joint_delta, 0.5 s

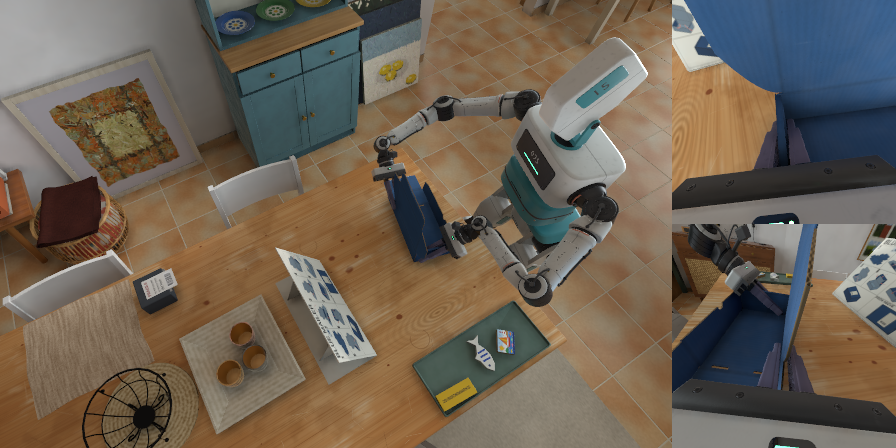R joints 61 37 -70 57 -45 70 -93, 555 -112 65, -3 89 -46, 100 3 1, 14. L joints 65 34 -102 116 7 -81 101, 520 112 20, 79 1 -62, 3 -100 1, 13. Torso joints 306. Base. Camera 976 694 1429, -10 -49 -86, -97 22 -1

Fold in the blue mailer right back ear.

R509522491516483503512540 L484496484488455496517495 T499 B500500500
